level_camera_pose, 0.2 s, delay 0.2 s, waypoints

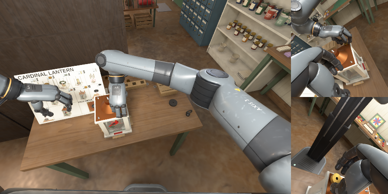R -100 523 325, 0 100 0, -2 0 -100, 30, tips 17 23 124, 26 70 125, 6 69 124, -13 40 66. L -324 431 266, -1 100 -1, -87 -1 -48, 45, tips 17 -16 123, 26 -77 125, 6 -77 125, -13 -40 66. Base. Head 1 53. Camera 1599, 0 80 60, 100 0 0
R475631331500600500498500400030t500500500i500500500m500500500r500500500 L419608316499600499413499452045t500500500i500500500m500500500r500500500 B500500500 E500500

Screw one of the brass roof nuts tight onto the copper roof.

R475633331501600500498500400021t500506500i500495500m500496500 Li501500500
